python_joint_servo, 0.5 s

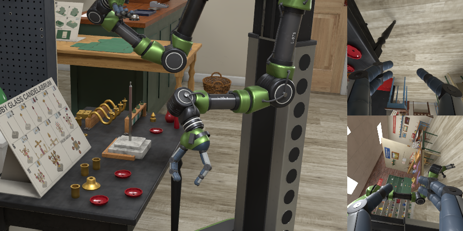R joints 34 13 114 -35 96 -60, 419 -227 1287, 7 100 -2, 34 -4 -94, 51, tips 0 -34 145, 12 34 146, -12 34 146. L joints -12 1 94 -46 -104 -44, 507 248 822, 38 22 -90, -52 85 -1, 48, tips 0 33 145, 12 -33 146, -12 -33 146. Torso joints 667. Base. Camera 1382 1353 1491, -56 -76 -32, -81 58 3
right.servo_j([0.589, 0.219, 1.998, -0.607, 1.680, -1.042])
right.gripper.move(0.051)
right.move_thumb(0.000, -0.034, 0.145)
right.move_index(0.012, 0.034, 0.146)
right.move_middle(-0.012, 0.034, 0.146)
left.servo_j([-0.215, 0.010, 1.641, -0.797, -1.822, -0.774])
left.gripper.move(0.048)
left.move_thumb(0.000, 0.033, 0.145)
left.move_index(0.012, -0.033, 0.146)
left.move_middle(-0.012, -0.033, 0.146)
torso.move(0.667)
base.move(0.000, 0.000, 0.000)

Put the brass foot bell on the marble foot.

right.servo_j([0.500, -0.209, 1.936, -0.730, 0.995, -1.325])
right.gripper.move(0.053)
right.move_thumb(0.000, -0.036, 0.146)
right.move_index(0.012, 0.035, 0.146)
right.move_middle(-0.012, 0.035, 0.146)
left.servo_j([-0.234, 0.004, 1.642, -0.808, -1.825, -0.784])
left.gripper.move(0.047)
left.move_thumb(0.000, 0.032, 0.145)
left.move_index(0.012, -0.032, 0.147)
left.move_middle(-0.012, -0.032, 0.147)
